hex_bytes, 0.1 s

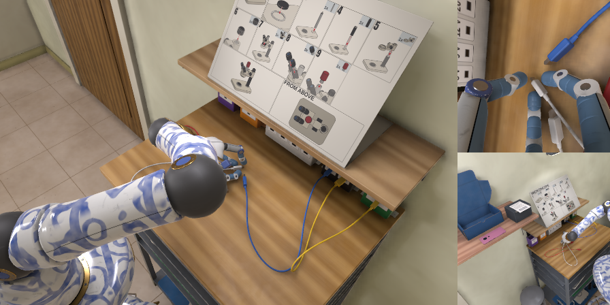R 25 775 642, 70 69 19, -67 72 -17, 22, tips 0 -18 146, 17 10 147, -16 10 147. Camera 1655, 0 75 67, 100 0 0

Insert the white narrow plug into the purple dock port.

7FF8067FC8067FD7F4D4C800800800800800800800800800
